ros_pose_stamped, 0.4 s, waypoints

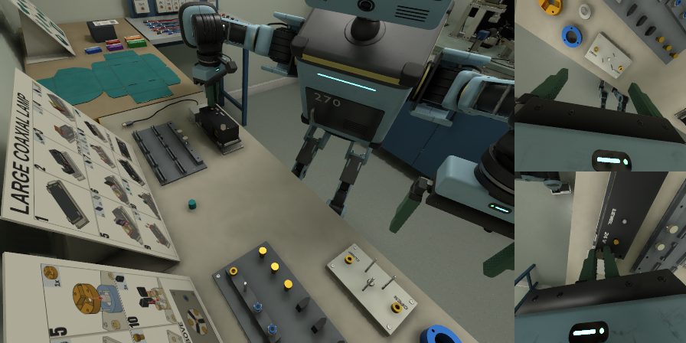R 354 -350 939, 0 0 -100, 99 10 0, 13. L 618 273 1049, 0 0 -100, 0 -100 0, 110. Base. Camera 912 133 1349, -63 -34 -70, -52 85 6
right_pose: {position: {x: 0.3539, y: -0.3504, z: 0.9389}, orientation: {x: -0.671, y: -0.742, z: -0.001, w: 0.001}}
right_gripper: {position: 0.0134}
left_pose: {position: {x: 0.6175, y: 0.2731, z: 1.0487}, orientation: {x: -1.000, y: -0.001, z: 0.000, w: 0.002}}
left_gripper: {position: 0.1100}
base: {forward: 0.0000, left: 0.0000, turn_left: 0.000}

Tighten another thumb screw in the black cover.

right_pose: {position: {x: 0.3527, y: -0.3495, z: 0.9399}, orientation: {x: -0.831, y: -0.556, z: 0.002, w: 0.003}}
right_gripper: {position: 0.0002}
left_pose: {position: {x: 0.6174, y: 0.2734, z: 1.0487}, orientation: {x: -1.000, y: -0.001, z: -0.001, w: 0.002}}
